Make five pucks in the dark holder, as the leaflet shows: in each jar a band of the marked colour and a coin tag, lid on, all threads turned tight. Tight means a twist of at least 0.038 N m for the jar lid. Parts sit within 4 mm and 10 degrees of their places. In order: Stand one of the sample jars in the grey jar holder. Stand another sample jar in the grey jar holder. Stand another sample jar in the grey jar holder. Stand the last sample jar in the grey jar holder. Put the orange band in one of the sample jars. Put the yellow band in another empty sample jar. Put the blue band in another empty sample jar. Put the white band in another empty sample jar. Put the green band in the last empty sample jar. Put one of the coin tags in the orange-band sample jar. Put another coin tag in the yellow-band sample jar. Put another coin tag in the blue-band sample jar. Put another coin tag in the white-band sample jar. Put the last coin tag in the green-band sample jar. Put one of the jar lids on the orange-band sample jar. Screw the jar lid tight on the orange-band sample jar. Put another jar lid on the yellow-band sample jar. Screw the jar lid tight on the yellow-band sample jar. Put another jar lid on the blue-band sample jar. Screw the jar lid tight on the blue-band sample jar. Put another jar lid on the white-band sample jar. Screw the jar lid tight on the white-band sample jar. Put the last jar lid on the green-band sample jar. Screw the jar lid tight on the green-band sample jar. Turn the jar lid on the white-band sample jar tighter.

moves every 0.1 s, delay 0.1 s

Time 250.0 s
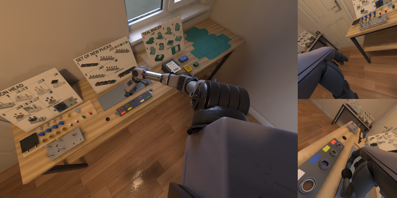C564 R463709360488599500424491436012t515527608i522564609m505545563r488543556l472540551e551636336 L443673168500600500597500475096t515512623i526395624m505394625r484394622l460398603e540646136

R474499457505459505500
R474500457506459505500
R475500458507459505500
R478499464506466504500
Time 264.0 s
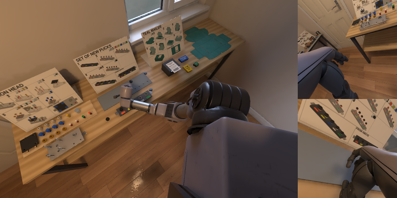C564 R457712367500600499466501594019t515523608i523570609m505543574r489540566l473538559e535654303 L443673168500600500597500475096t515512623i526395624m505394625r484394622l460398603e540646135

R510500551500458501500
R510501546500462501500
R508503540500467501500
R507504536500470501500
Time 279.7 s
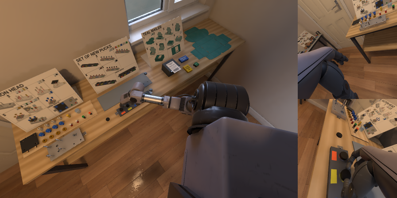C563 R460710343503600500400503500012t513527608i522563609m505544564r488541557l473539552e555647312 L443668171500600500597500475096t515512623i526395624m505394625r484394622l460398603e540641138

R505508497501557500500
R505508496501558499500
R505508496501557499500
R504507496500559499500
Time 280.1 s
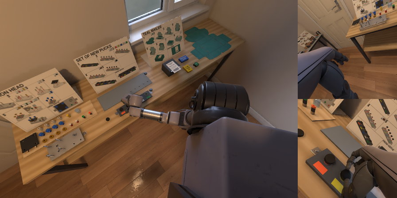C564 R461715341501600498434502575012t513527608i522564609m505545563r488543556l472540551e551657291 L443673168500600500597500475096t515512623i526395624m505394625r484394622l460398603e540646136

R504507495500557499500
R503507495500557498500
R503507494500558498500
R503507495500553498500
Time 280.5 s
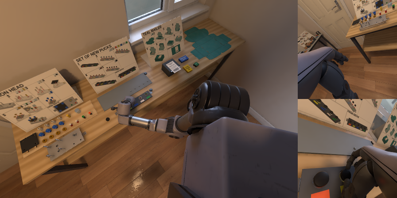C564 R461715340498600498516503599012t513527608i522564609m505545563r488543556l472540551e533657283 L443673168500600500597500475096t515512623i526395624m505394625r484394622l460398603e540646136

R503507495500532498500
R503507496499512498500
hold
hold
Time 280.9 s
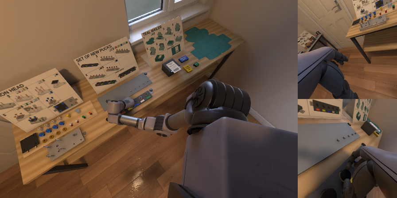C563 R461710342498600499562502578012t513527608i522564609m505545563r488543556l472540551e520649288 L443668171500600500597500475096t515512623i526395624m505394625r484394622l460398603e540641138

hold
R501504498
R500502499t504516494i499485492
R499501499500500500500t501505498i500494498
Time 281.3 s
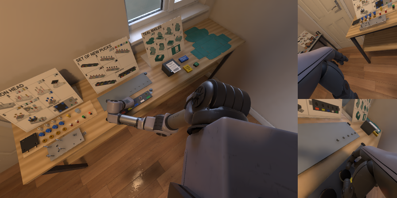C564 R462715340499600499562502578012t513527608i522564609m505545563r488543556l472540551e519654286 L443673168500600500597500475096t515512623i526395624m505394625r484394622l460398603e540646136

Rt500499500i500501500
R499501499
Rt500498500i500501500
R500500500t500498500i500501500
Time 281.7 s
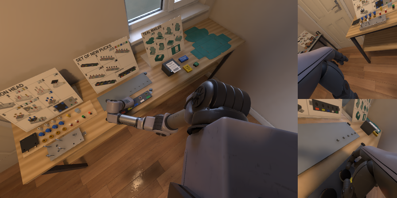C564 R461715340499600499563502578013t513526608i522565609m505545563r488543556l472540551e519654286 L443673168500600500597500475096t515512623i526395624m505394625r484394622l460398603e540646136

Rt500497500i500503500
Ri500504500
R500499500i500504500m500500502r500499502l500499501
R500496500t501500500m500499505r500499505l500499504
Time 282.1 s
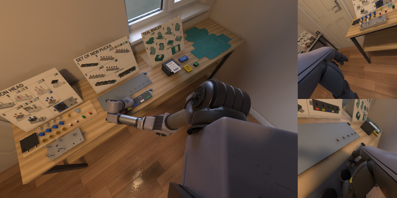C564 R461715340499600499562502578018t513523608i523568609m505545563r488543556l472540551e519654286 L443673168500600500597500475096t515512623i526395624m505394625r484394622l460398603e540646136

R499493500500498500500t502500501m500500506r500499505l501498505
R494493497500490500500m500500506r500499505l500498505
R489495493500480500500m500500505r500499505l500499504
R483496488501469500500t501500500m500499504r500499504l500500503
